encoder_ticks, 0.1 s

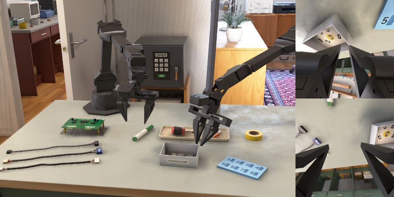R joints 40 25 75 -6 77 41, 449 -174 124, 11 -3 -99, 1 100 -3, 66. L joints 50 29 83 -15 38 32, 457 49 73, 44 -28 -85, 47 88 -4, 17. Camera 1546 262 603, -89 -32 -32, -32 95 -3
2498,2330,2896,1984,2926,2516,66,2616,2380,2993,1879,2485,2411,17

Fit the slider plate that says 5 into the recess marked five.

2464,2262,2979,1987,2908,2482,66,2637,2431,2892,1857,2586,2498,17
